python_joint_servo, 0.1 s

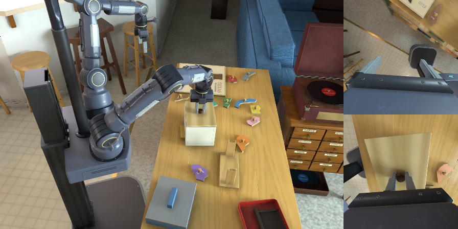R joints -11 53 14 74 -33 66 -35, 552 -48 157, 0 0 -100, 95 -30 0, 23. L joints 22 9 -7 89 -17 74 -25, 381 461 294, 0 0 -100, 0 -100 0, 110. Torso joints 548. Base. Camera 49 -1127 1145, 23 72 -65, 95 -31 0
right.servo_j([-0.191, 0.921, 0.253, 1.293, -0.584, 1.146, -0.606])
right.gripper.move(0.023)
left.servo_j([0.387, 0.152, -0.114, 1.546, -0.301, 1.286, -0.436])
left.gripper.move(0.110)
torso.move(0.548)
base.move(0.000, 0.000, 0.000)

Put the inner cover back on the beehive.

right.servo_j([-0.195, 0.918, 0.254, 1.287, -0.579, 1.159, -0.606])
right.gripper.move(0.000)
left.servo_j([0.387, 0.151, -0.114, 1.546, -0.301, 1.286, -0.436])
